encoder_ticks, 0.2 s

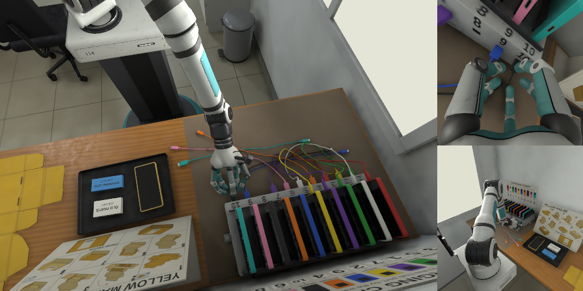R joints -39 56 102 -124 37 -96, 649 324 853, 79 1 -61, -18 -95 -24, 39, tips 0 -27 146, 25 -8 147, 16 22 146, -17 23 145, -25 -9 146. Torso joints 734. Base. Camera 798 266 1599, -38 6 -92, 19 98 -2
1600,2682,3207,635,2465,960,39,0,-27,146,25,-8,147,16,22,146,-17,23,145,-25,-9,146,734,0,0,2048

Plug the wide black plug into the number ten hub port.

1599,2674,3213,639,2464,958,37,0,-26,147,25,-8,146,16,22,146,-16,22,146,-26,-8,147,734,0,0,2048
